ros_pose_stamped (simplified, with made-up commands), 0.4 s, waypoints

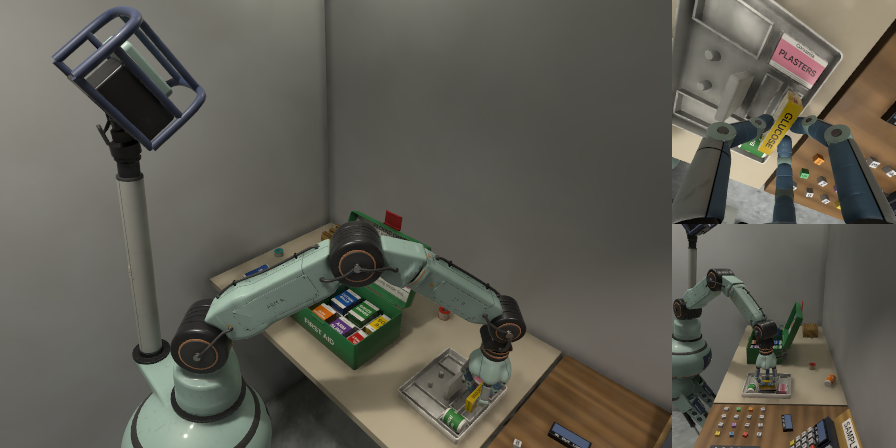R 446 -408 70, 1 4 -100, 0 -100 -4, 18, tips 0 -22 147, 13 8 146, -13 8 145. Base. Camera -263 -696 962, 57 64 -51, 74 -67 -1
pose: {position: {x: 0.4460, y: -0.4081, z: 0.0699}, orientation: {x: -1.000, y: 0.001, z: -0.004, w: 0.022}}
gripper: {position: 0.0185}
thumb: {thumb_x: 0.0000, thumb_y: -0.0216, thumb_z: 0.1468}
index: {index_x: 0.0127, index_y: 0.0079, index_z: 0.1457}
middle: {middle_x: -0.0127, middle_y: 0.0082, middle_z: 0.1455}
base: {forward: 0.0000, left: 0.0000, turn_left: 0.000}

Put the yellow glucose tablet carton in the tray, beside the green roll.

pose: {position: {x: 0.4460, y: -0.4081, z: 0.0659}, orientation: {x: -1.000, y: 0.002, z: -0.007, w: 0.019}}
gripper: {position: 0.0036}
thumb: {thumb_x: 0.0000, thumb_y: -0.0153, thumb_z: 0.1446}
index: {index_x: 0.0125, index_y: 0.0032, index_z: 0.1447}
middle: {middle_x: -0.0126, middle_y: 0.0042, middle_z: 0.1445}
base: {forward: 0.0004, left: 0.0003, turn_left: 0.000}
